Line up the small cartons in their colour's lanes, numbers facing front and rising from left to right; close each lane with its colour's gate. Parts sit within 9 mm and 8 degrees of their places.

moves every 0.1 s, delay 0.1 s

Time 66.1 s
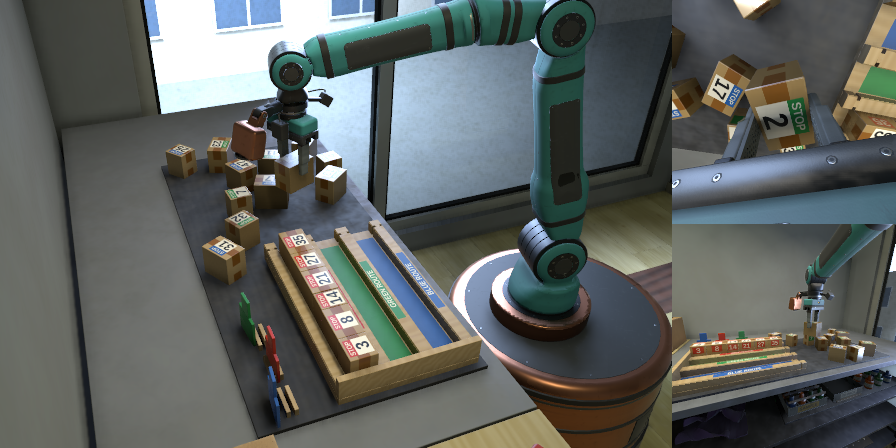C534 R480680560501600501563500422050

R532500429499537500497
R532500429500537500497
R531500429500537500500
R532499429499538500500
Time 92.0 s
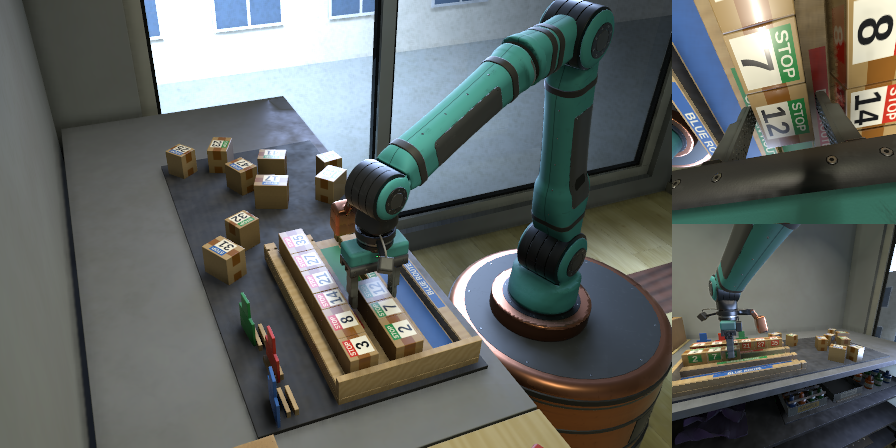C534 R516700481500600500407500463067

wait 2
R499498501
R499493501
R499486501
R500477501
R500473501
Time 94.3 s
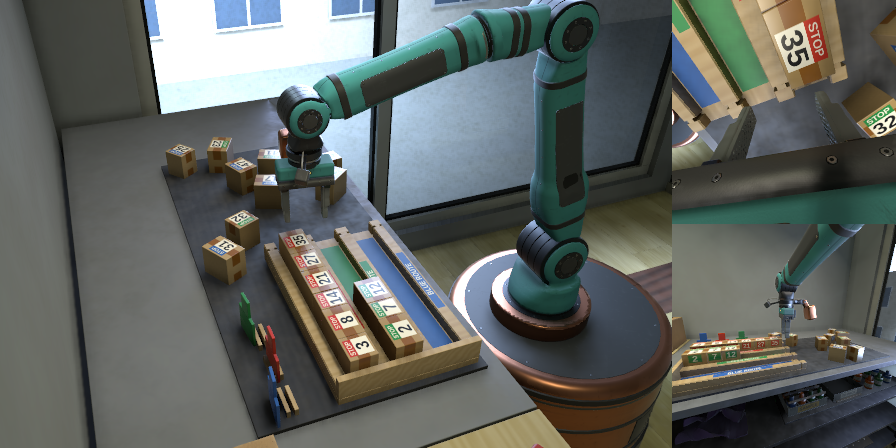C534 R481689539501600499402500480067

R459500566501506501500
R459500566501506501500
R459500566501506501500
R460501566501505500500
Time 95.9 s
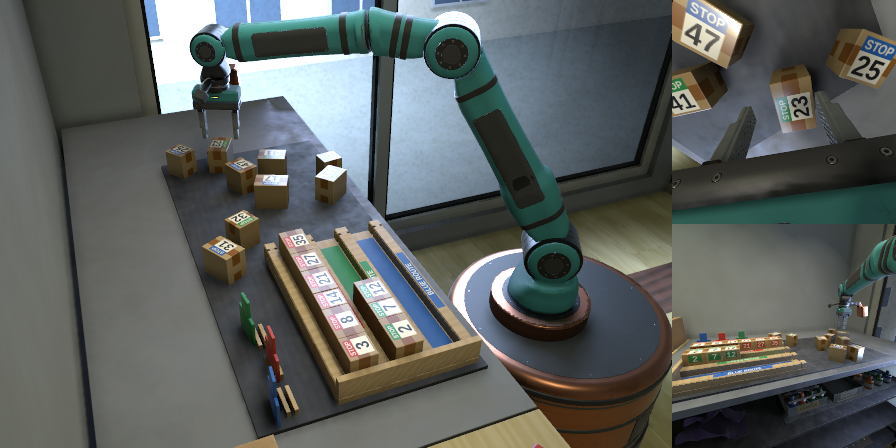C534 R427690628500600500400500505067

R498505505
hold
hold
hold
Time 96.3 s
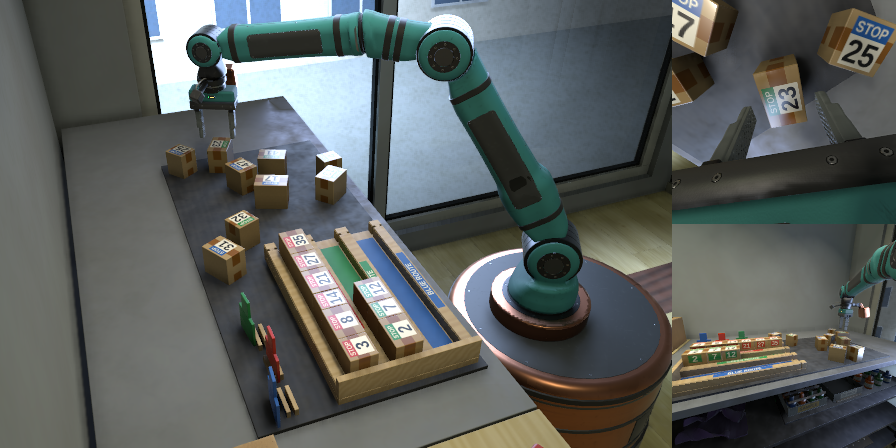C534 R426692630500600500400500506067

hold
hold
R502500501
hold
R502499501
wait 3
R501502501
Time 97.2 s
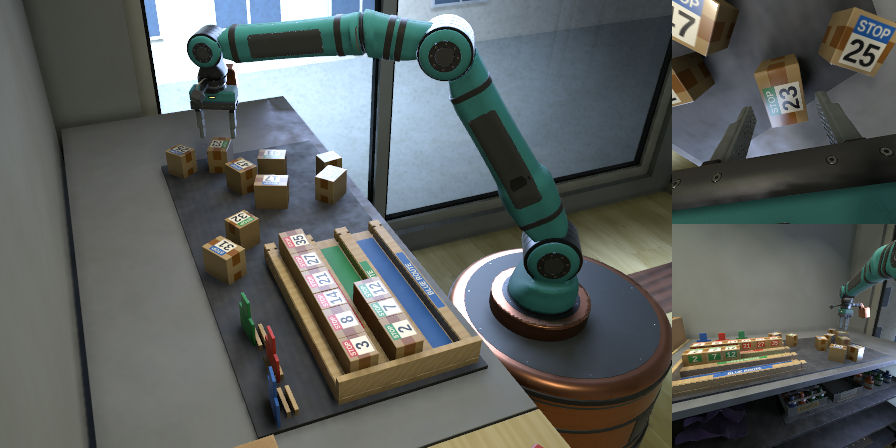C534 R426691630500600500400500506067

R501506501
R501513502
R501518502
R501522502
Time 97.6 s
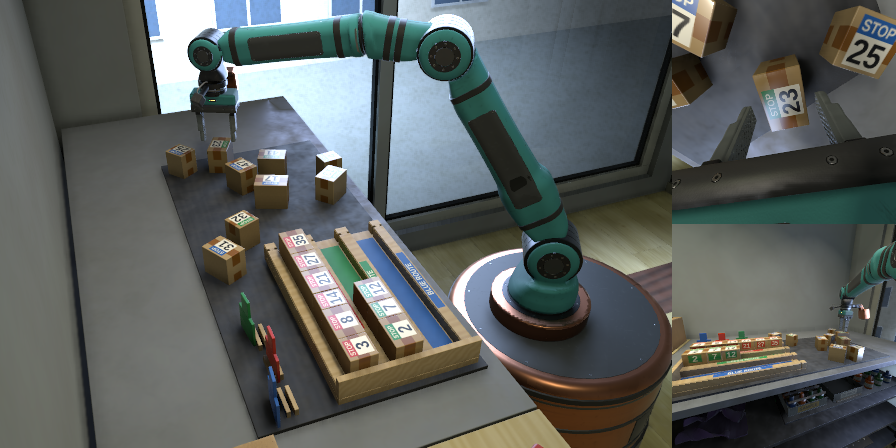C534 R426695630500600500400500506067

R501522501
R501517501
R501511501
R501505501
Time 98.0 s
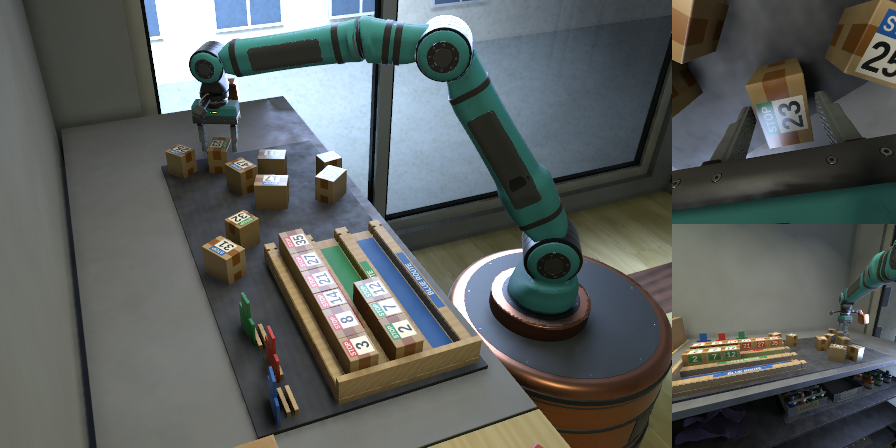C534 R426702630500600500400500506067

R501502501
hold
R501500501500501500481
hold
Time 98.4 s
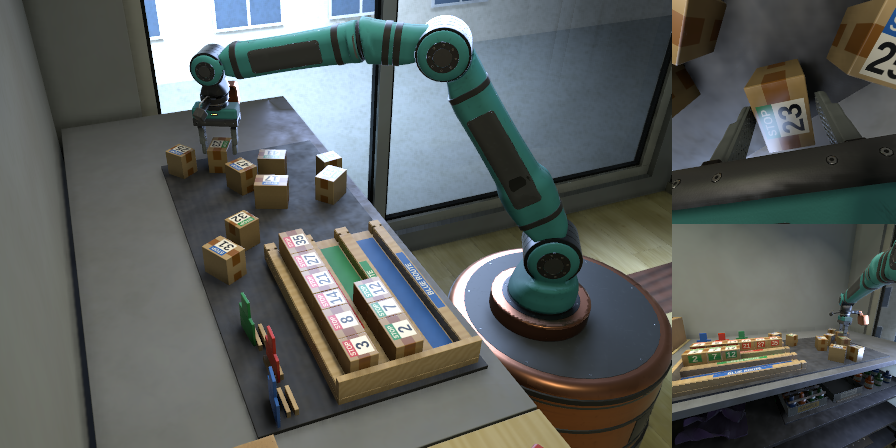C534 R426703630500600500400500506056

hold
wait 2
R500499501499500500497
hold
hold
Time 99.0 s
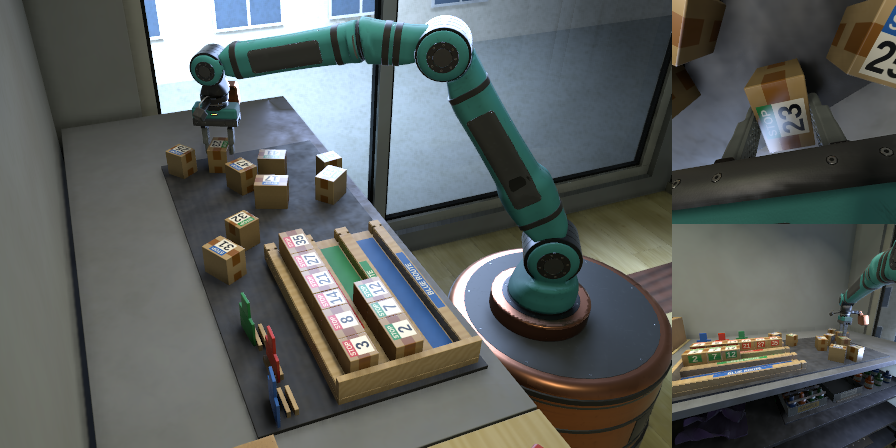C534 R426703630500600500400500507050

hold
R501492501500500500497
R501483500500499500497
R503468499500498501497
R505457496500496501497
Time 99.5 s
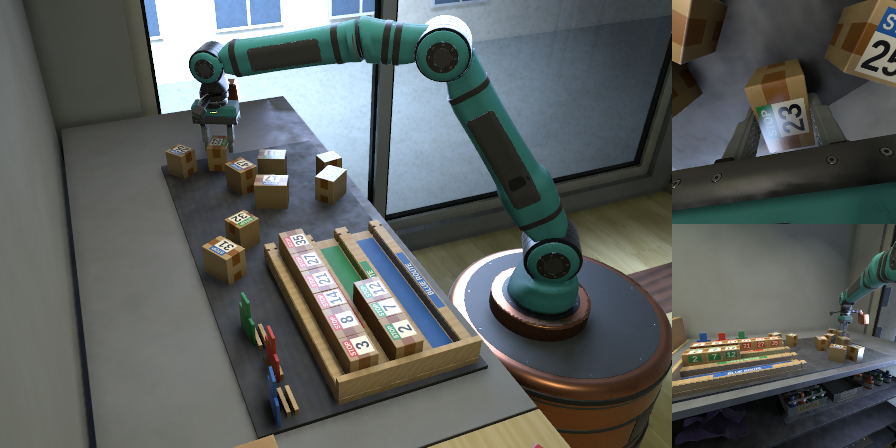C534 R426699630500600500400500506050

R510451487500489500497
R516453476500480500497
R525466462500470500497
R533480451500461500497
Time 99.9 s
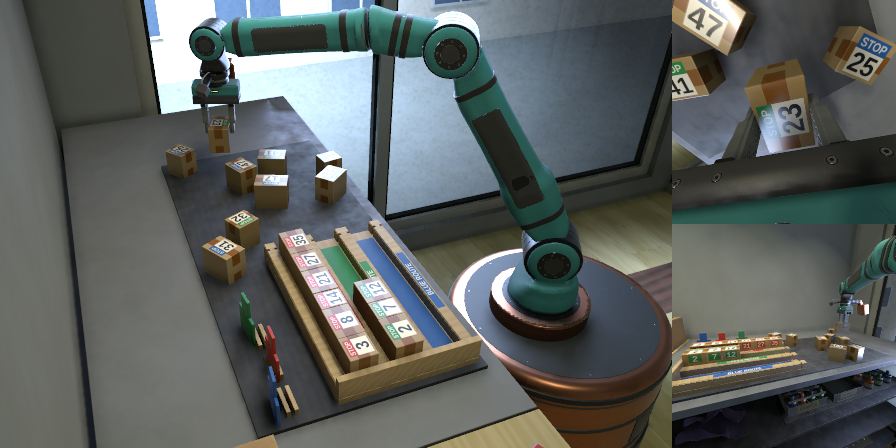C534 R430683624500600500401500489050

R539491443500455500497
R541497439500452500497
R542499438500450500497
R542499438499450500497
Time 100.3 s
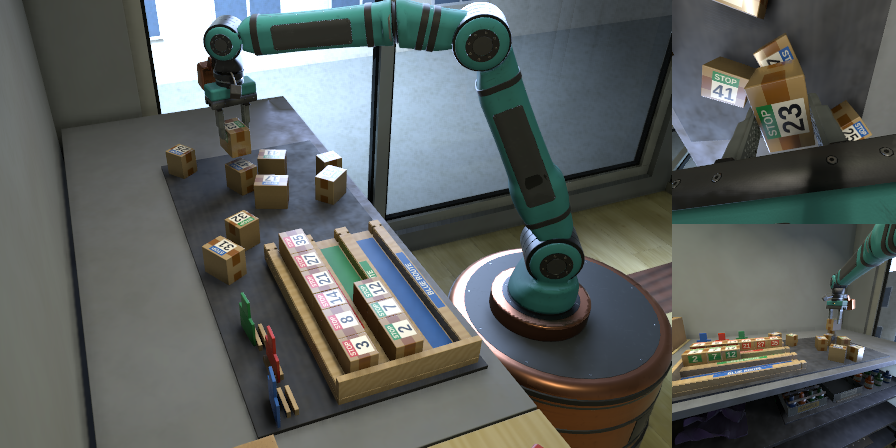C534 R444680603500600500422500437050

R542499438499450500497
R542499437499450500500
R542500437499450500497
R541500437499450500497
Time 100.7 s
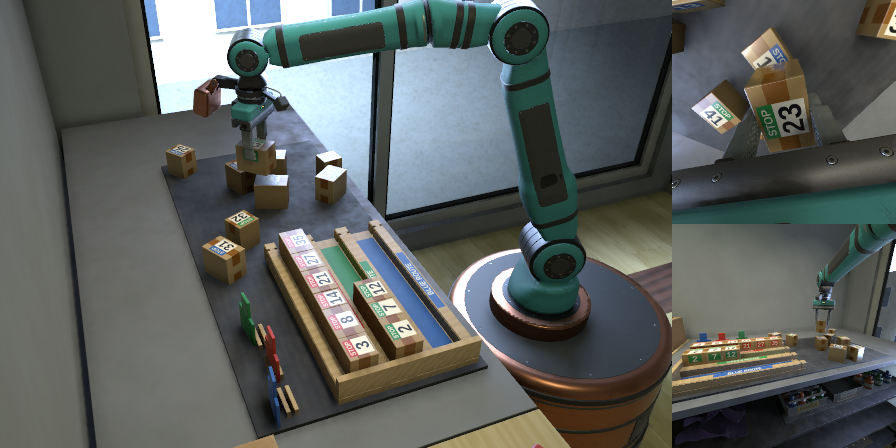C534 R459679579500600500476500403050

R541500437499450500500
R541499437499450500497
R541499437499450500500
R541499437499450500497
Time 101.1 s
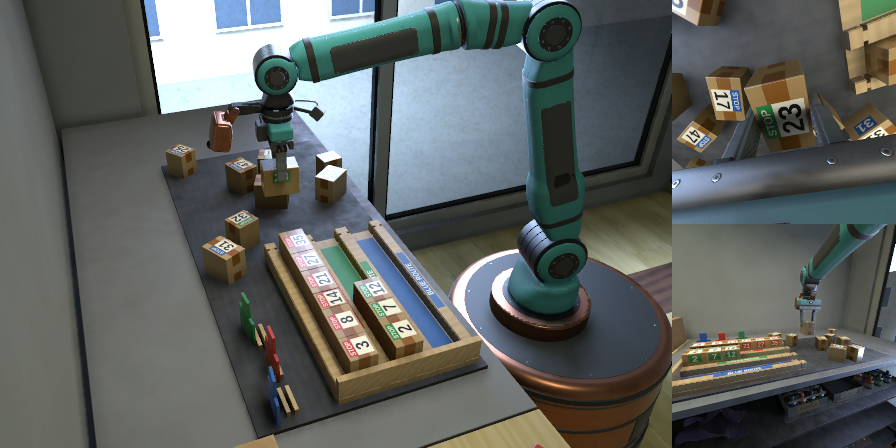C534 R474679556499600500539501408050

R541500437500450499497
R541500437500450499500
R541500436499450499500
R541500437499450499497
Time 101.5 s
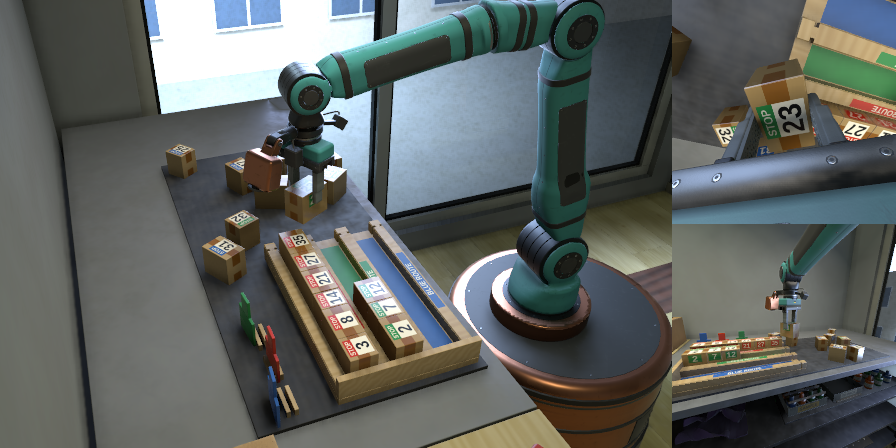C534 R489679532499600501586501449050

R540500438499451499500
R538500440499453500500
R532505448499459499497
R526512458499467499497
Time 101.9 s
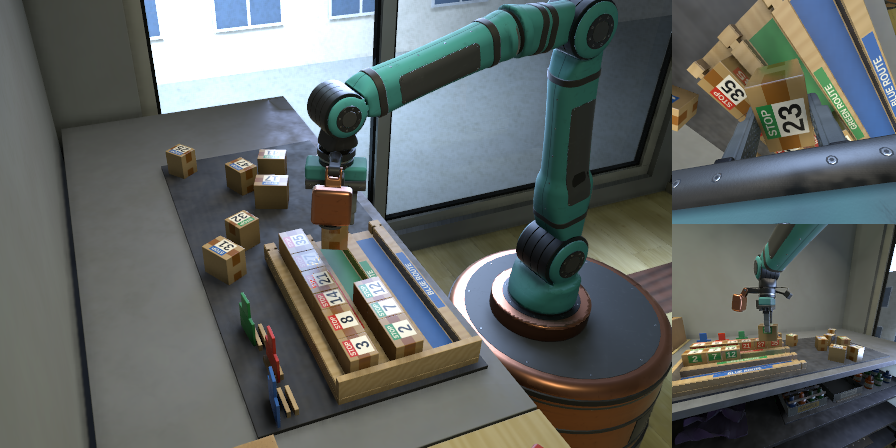C534 R503679510499600501600501509050

R517522472499478499497
R510528483499487499497
R504526493499495500497
R501520498500498500497
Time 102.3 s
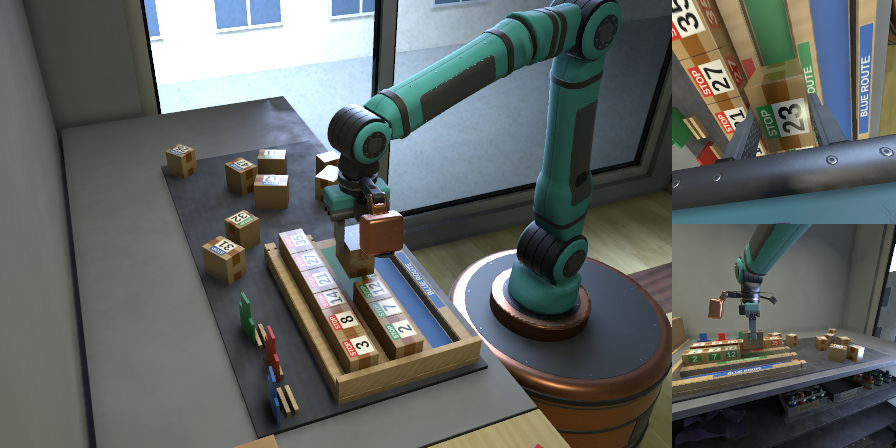C534 R509687500500600500593500536050

R499510500500500500497
R499504501500500500497
R499501501499501500497
R500500501499500500497
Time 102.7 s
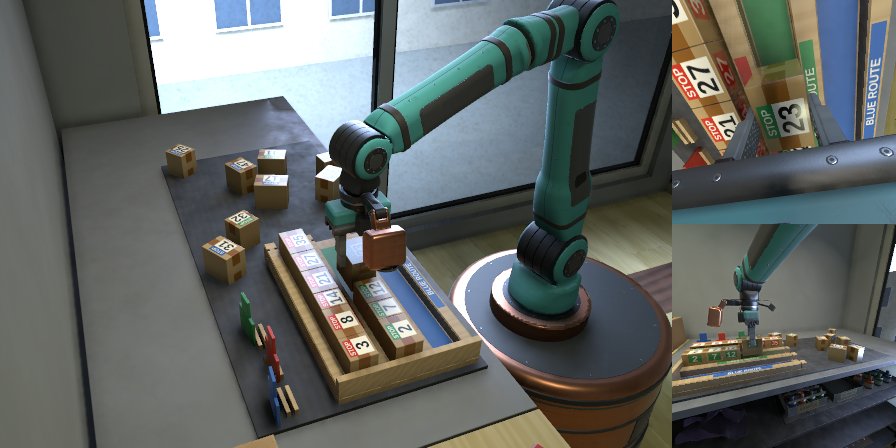C534 R509691499499600500593500536050

R500500501500500499497
R499500501500500500497
hold
R499500501500500500500
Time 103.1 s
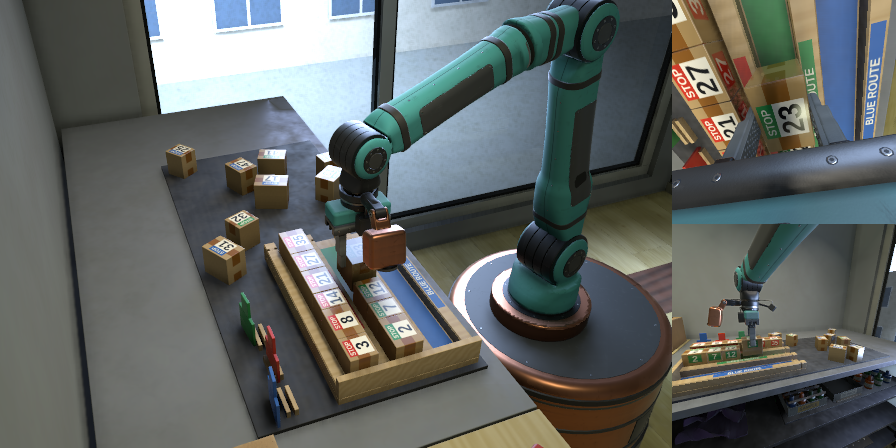C534 R509691499500600500593500536050

R499500501500500500497
R498500501500500500497
R498500501500500500497
R499500501500500500497
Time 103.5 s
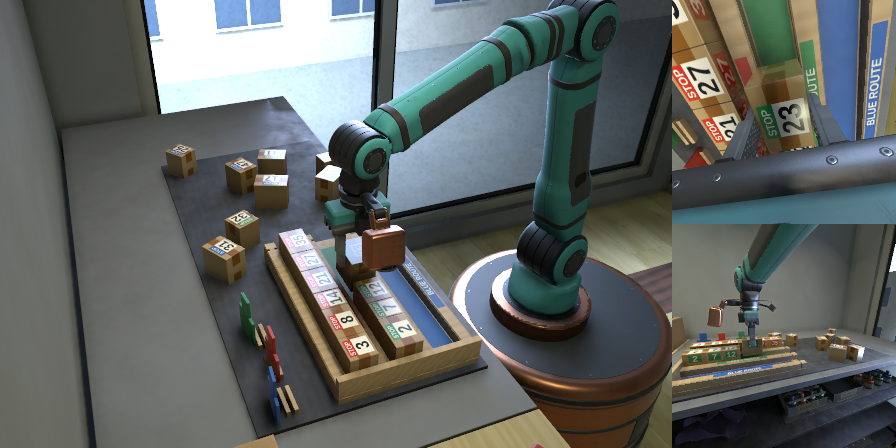C534 R509691500499600500593501536050

R499500501500500500497
R500500501500500500497
R499500501500500500497
R500502500
R501506499
R502512498
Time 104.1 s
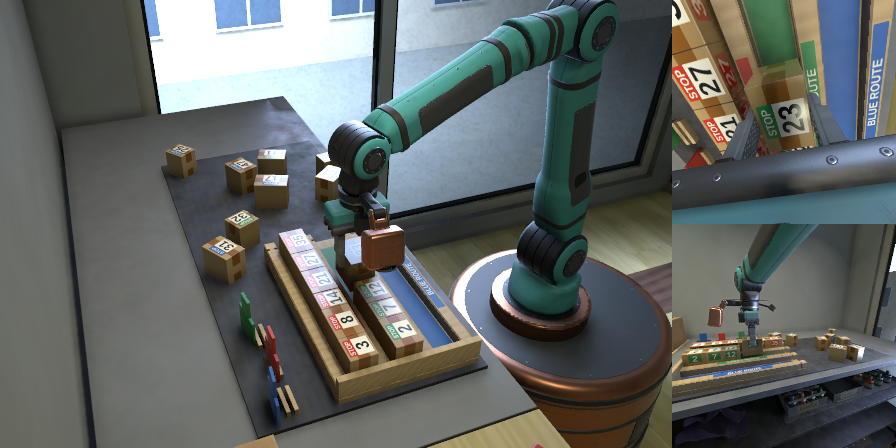C534 R509692499499600500593501536050

R502519496
R502520496
R502516496
R501509498
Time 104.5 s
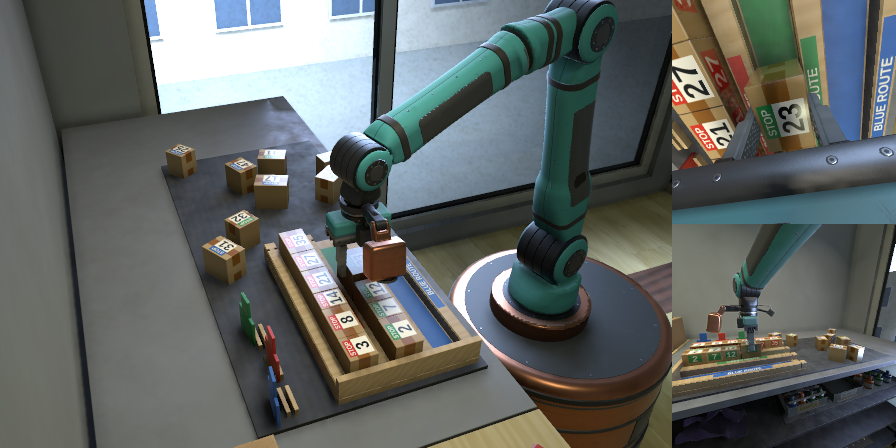C534 R510698498499600500593500536050

hold
hold
hold
R499500501500499500517
hold
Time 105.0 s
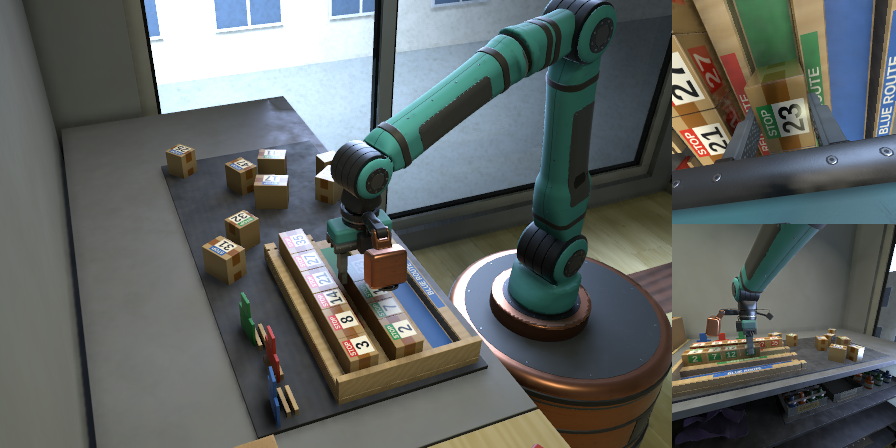C534 R510700497500600500593500536050

hold
hold
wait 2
R500496501
R500490501
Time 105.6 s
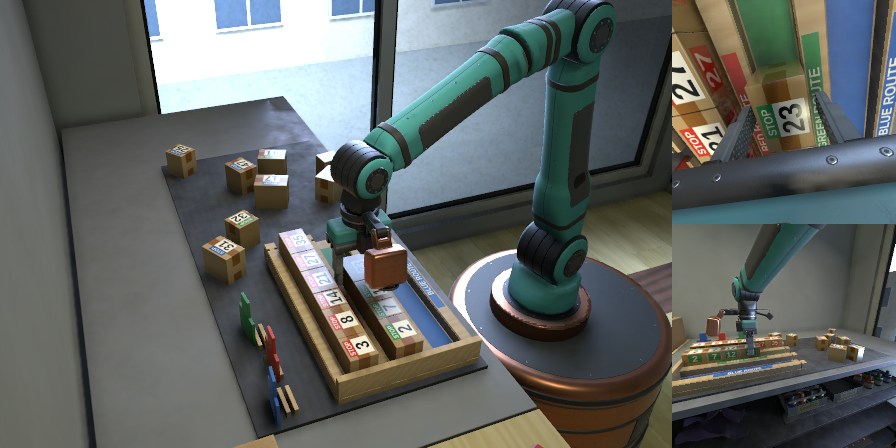C534 R510699497500600500593500537067

R500482501
R500474501
R499475501
R498483502500501499500
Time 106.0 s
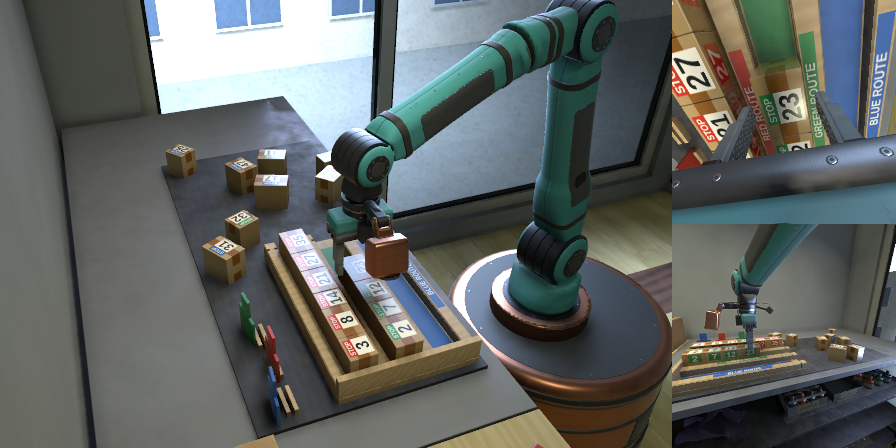C534 R510691497499600500593501537067

R494493505500503499500
R487499510500507500500
R476500518500513500500
R465500527500519500500
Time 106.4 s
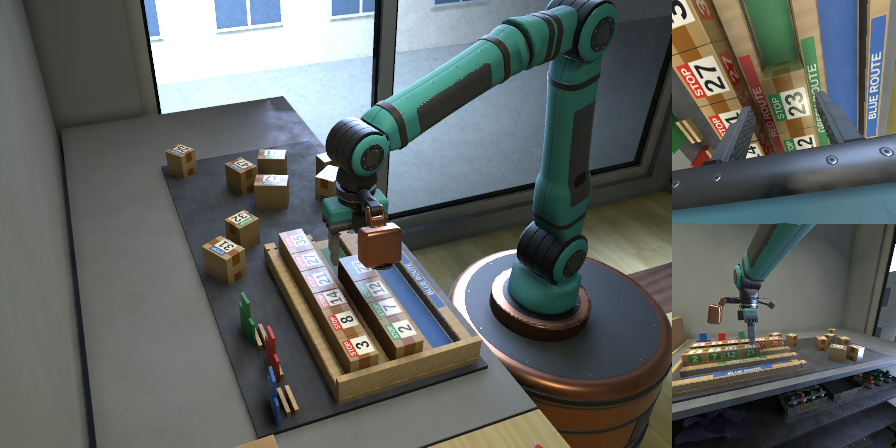C534 R506689500500600500596500529067

R454500535500524500500
R447501541500528500500
R442501544500531500500
R440501546500532500500
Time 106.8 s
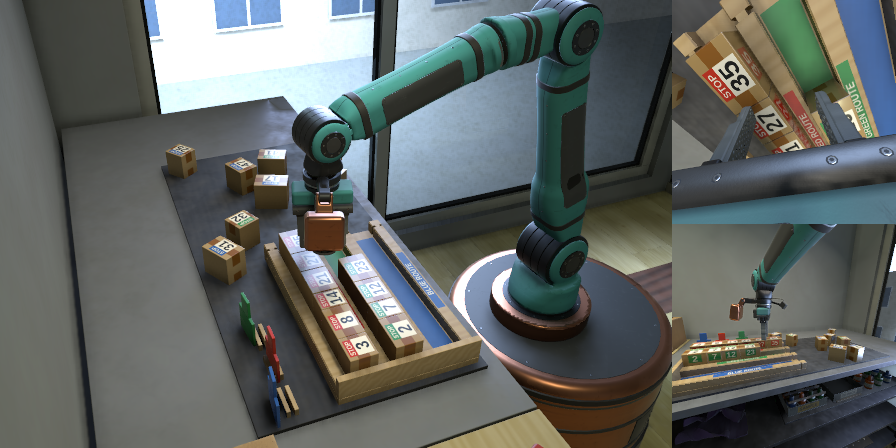C534 R488690514501600500600499495067

R440500546500532501500
R440500546500532501500
R442500545501531500500
R444501543501529500500
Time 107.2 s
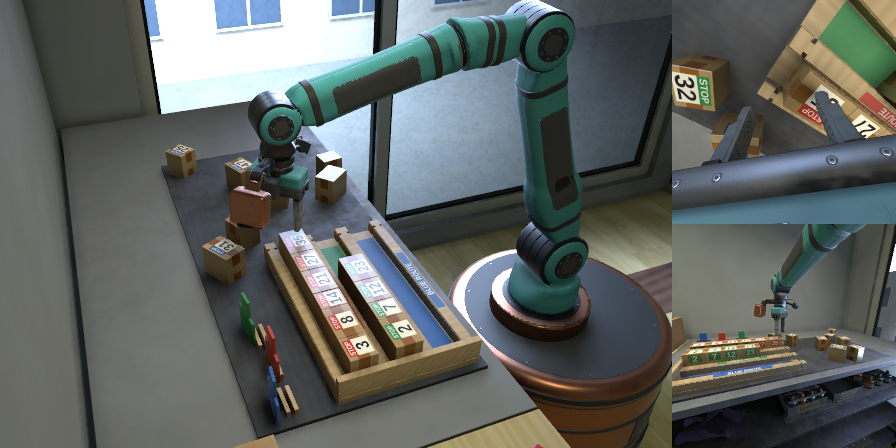C534 R467690531501600499590499456067

R451501537501526501500
R461501530501521501500
R474502521501514501500
R485505512500508500500
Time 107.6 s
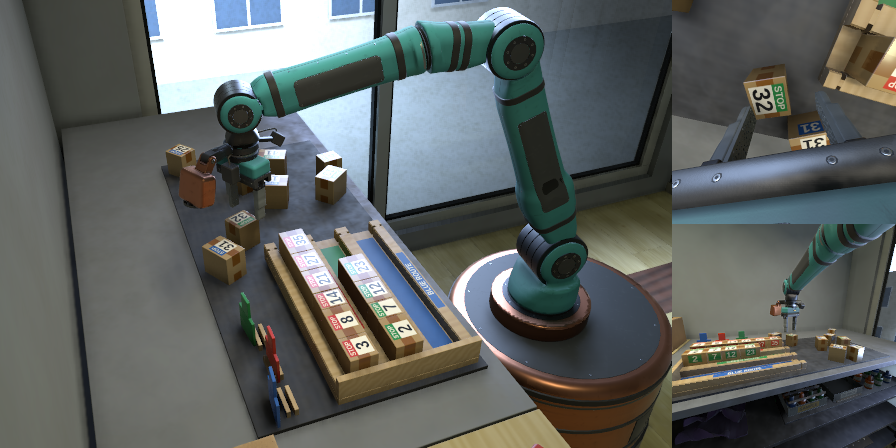C534 R452690542501600500574499433067

R493506506
R498504503
hold
hold
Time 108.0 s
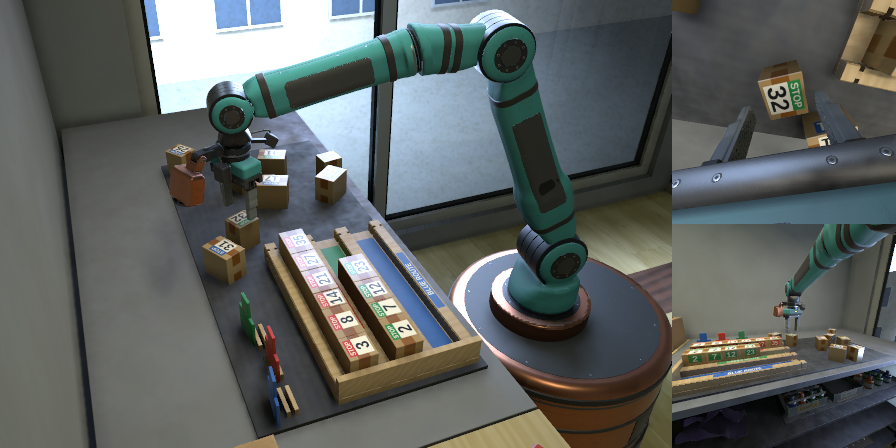C534 R450692544501600500572499431067

hold
hold
hold
R502499500
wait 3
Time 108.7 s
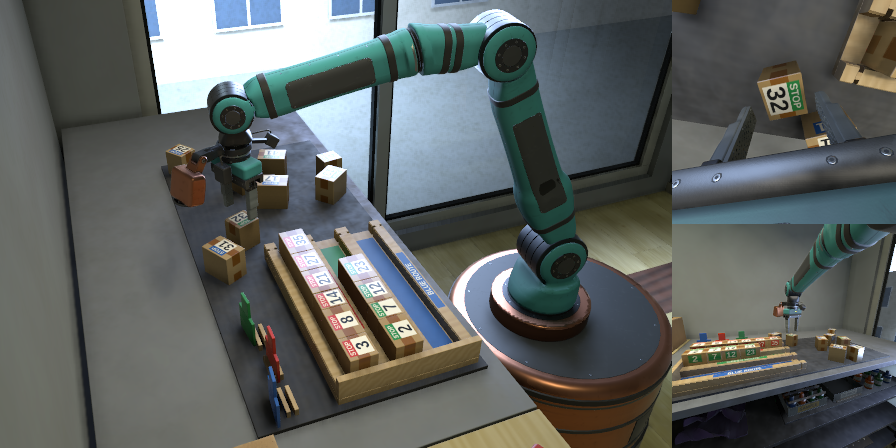C534 R450692543501600500572499431067

R501504501
R501510501500501501500
R501520502
R501525502
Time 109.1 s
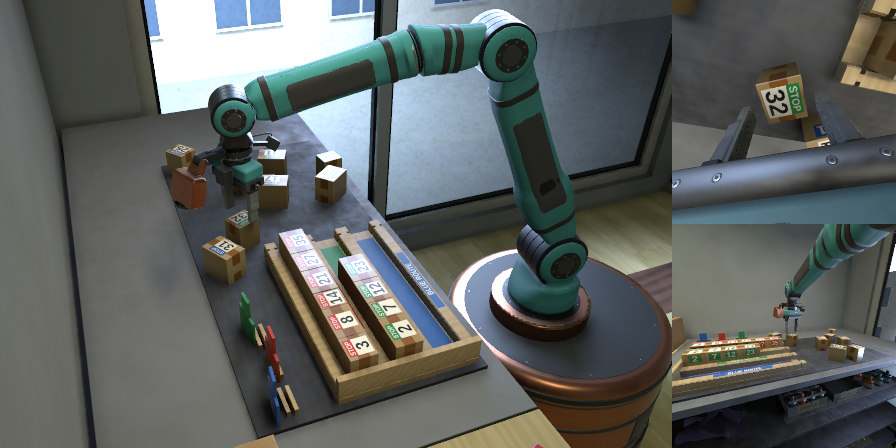C534 R450695543500600500572500430067

R501524502
R500518501
R500509501
hold
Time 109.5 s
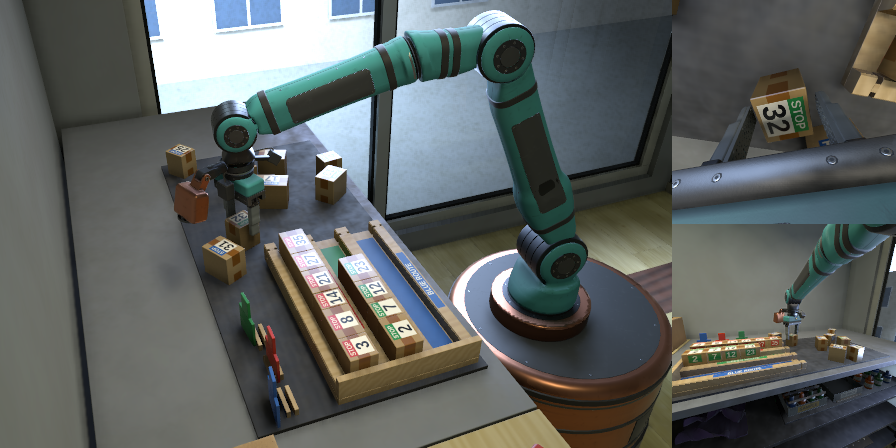C534 R450703544500600500572500430067

hold
R501500500500500500481
hold
hold
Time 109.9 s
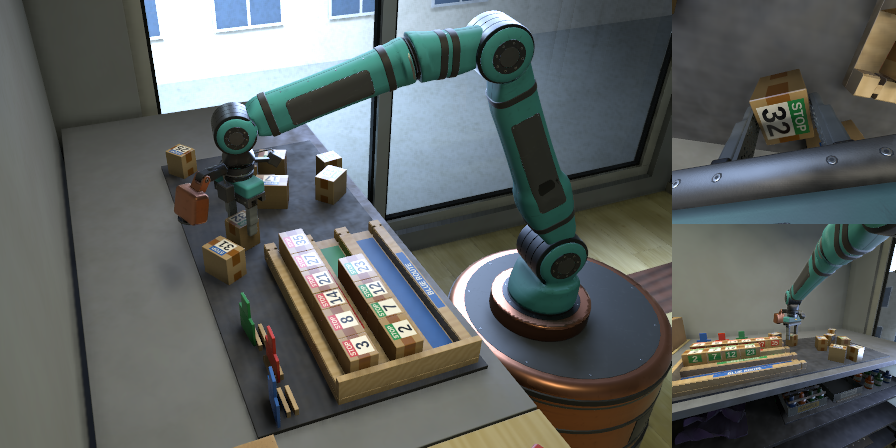C534 R450703543500600500572500430050

hold
hold
R500500501500500500497
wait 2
R500493501500500500497
R501484501500501500497
R504468500500503500497
